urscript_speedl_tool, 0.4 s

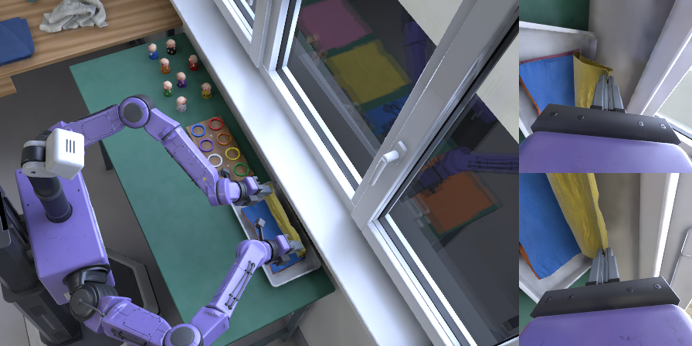R 285 1552 639, 74 57 37, 51 -82 25, 2. L 193 1552 829, 74 57 36, 51 -83 25, 2. Base. Camera 2410, 9 86 50, 99 -11 0

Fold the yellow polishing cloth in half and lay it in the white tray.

speedl(in_tool([-0.002, -0.082, -0.007, 0.32, 0.00, 0.01]), a=5) # right
rq_move(255) # right
speedl(in_tool([-0.001, -0.079, -0.009, 0.33, 0.01, -0.01]), a=5) # left
rq_move(251) # left
set_base([0.000, 0.000, 0.000])
